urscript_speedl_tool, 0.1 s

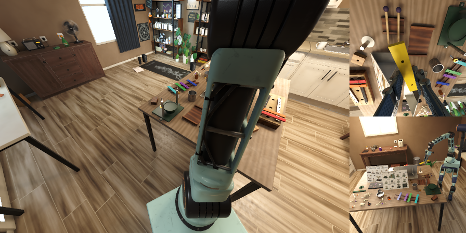R 240 354 592, 12 93 36, -94 0 34, 27. Base. Camera 1494, 0 71 70, 100 0 0

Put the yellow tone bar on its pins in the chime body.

speedl(in_tool([0.000, 0.000, 0.000, 0.00, 0.00, 0.00]), a=5)
rq_move(255)
set_base([-0.042, -0.026, 0.00])
